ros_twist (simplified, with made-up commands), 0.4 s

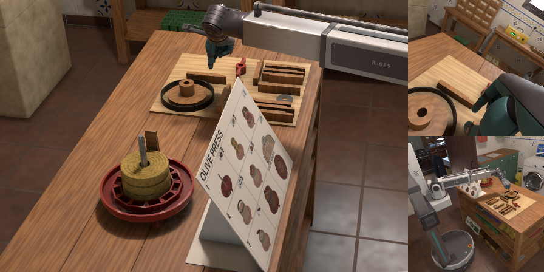R 751 -315 141, 16 1 -99, -1 -100 -1, 4, tips 15 31 122, 16 64 122, 6 36 87, -9 31 78, -19 32 70. Base. Camera 286 1400 1137, 23 -78 -58, -97 -25 -5

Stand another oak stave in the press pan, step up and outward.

twist: {linear: {x: -0.027, y: -0.192, z: -0.114}, angular: {x: 0.00, y: 0.00, z: 0.00}}
gripper: {position: 0.004}
thumb: {thumb_x: 0.000, thumb_y: 0.000, thumb_z: 0.000}
index: {index_x: 0.000, index_y: 0.000, index_z: 0.000}
middle: {middle_x: 0.000, middle_y: 0.000, middle_z: 0.000}
ring: {ring_x: 0.000, ring_y: 0.000, ring_z: 0.000}
little: {little_x: 0.000, little_y: 0.000, little_z: 0.000}
cmd_vel: {linear: {x: 0.000, y: 0.000}, angular: {z: 0.000}}
